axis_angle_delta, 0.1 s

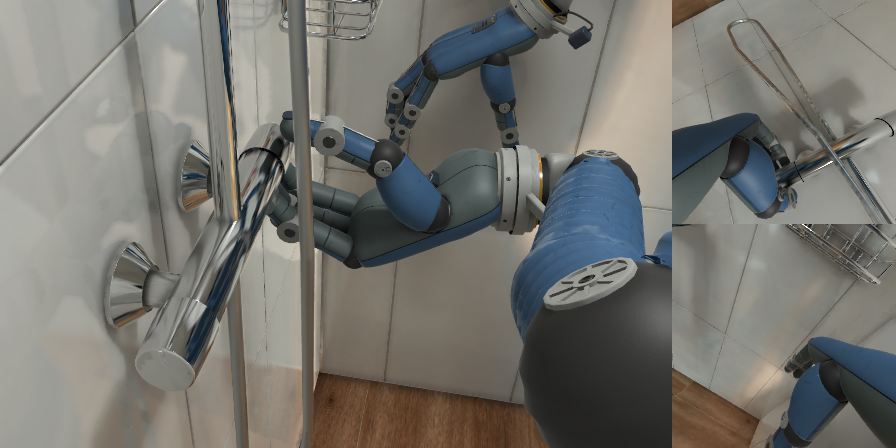R 509 -287 800, 0 0 -100, 100 0 0, 154, tips 26 -17 196, 37 167 198, 7 168 200, -22 169 194. L 675 186 1034, 82 11 55, -56 1 83, 42, tips 27 -41 198, 37 -109 201, 7 -108 200, -22 -106 194. Camera 527 784 1426, 12 -78 -61, -98 -18 3

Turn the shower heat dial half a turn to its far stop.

right position: 0.0 0.0 0.0; rotation: 0.88 0.46 0.10 0.1; thumb: 0.0 0.0 0.0; index: 0.0 0.0 0.0; middle: 0.0 0.0 0.0; ring: 0.0 0.0 0.0
left position: -0.1 1.0 0.2; rotation: -0.26 -0.73 0.63 3.9; gripper: 4.1; thumb: 0.0 -0.1 -0.1; index: 0.0 0.4 -0.2; middle: 0.0 0.2 -0.1; ring: 0.0 0.2 0.0
